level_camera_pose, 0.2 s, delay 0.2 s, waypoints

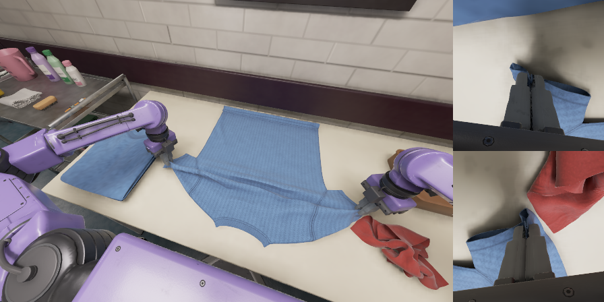R 419 501 169, -3 99 -10, 11 -9 -99, 5. L -226 512 360, -3 99 -10, 60 10 80, 6. Base. Head 17 52. Camera 555, 0 78 62, 100 0 0
R605625292497599490511491401005 L443628340497599490560510580006 B500500500 E500500

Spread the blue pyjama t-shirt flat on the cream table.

R602627283496599487509488401006 L440630331495599484559516579007 E499500
